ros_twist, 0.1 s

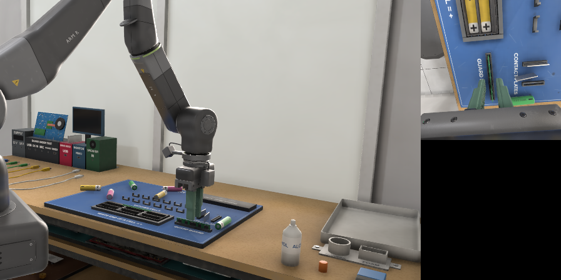R 549 -10 49, 0 0 -100, 92 40 0, 19. Base. Camera -28 -804 368, 61 78 -14, 79 -61 5

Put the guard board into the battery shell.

twist: {linear: {x: 0.000, y: -0.001, z: -0.050}, angular: {x: 0.00, y: 0.00, z: 0.00}}
gripper: {position: 0.019}
cmd_vel: {linear: {x: 0.000, y: 0.000}, angular: {z: 0.00}}
